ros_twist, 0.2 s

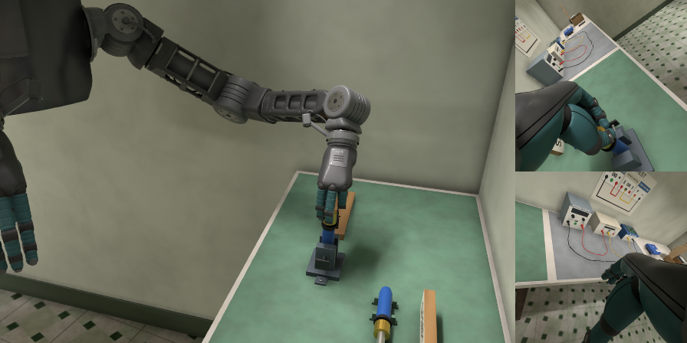R 604 -86 286, 0 0 -100, 100 0 0, 96, tips 15 -12 123, 21 106 124, 4 106 125, -13 107 122. L 577 465 133, -1 0 -100, -69 72 1, 6, tips 26 -39 122, 23 -58 123, 6 -63 124, -10 -42 56. Base. Camera 1217 -104 633, -76 48 -43, 53 85 0

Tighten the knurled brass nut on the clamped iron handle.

right_twist: {linear: {x: 0.000, y: 0.000, z: 0.000}, angular: {x: 0.00, y: 0.00, z: 0.00}}
right_gripper: {position: 0.096}
right_thumb: {thumb_x: 0.000, thumb_y: 0.000, thumb_z: 0.000}
right_index: {index_x: 0.000, index_y: 0.000, index_z: 0.000}
right_middle: {middle_x: 0.000, middle_y: 0.000, middle_z: 0.000}
right_ring: {ring_x: 0.000, ring_y: 0.000, ring_z: 0.000}
left_twist: {linear: {x: 0.002, y: -0.003, z: 0.000}, angular: {x: -0.01, y: -0.02, z: -0.47}}
left_gripper: {position: 0.016}
left_thumb: {thumb_x: 0.004, thumb_y: 0.031, thumb_z: 0.005}
left_index: {index_x: 0.000, index_y: -0.029, index_z: 0.005}
left_middle: {middle_x: 0.001, middle_y: -0.023, middle_z: 0.006}
left_ring: {ring_x: 0.000, ring_y: 0.005, ring_z: 0.020}
cmd_vel: {linear: {x: 0.000, y: 0.000}, angular: {z: 0.00}}
